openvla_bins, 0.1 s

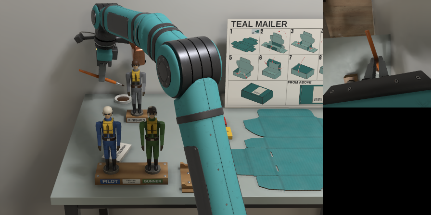R -206 -106 1530, -15 81 57, -16 -59 79, 10. Base. Camera 718, 0 -89 -46

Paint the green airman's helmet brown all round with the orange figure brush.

130 119 109 128 124 122 0 128 128 128
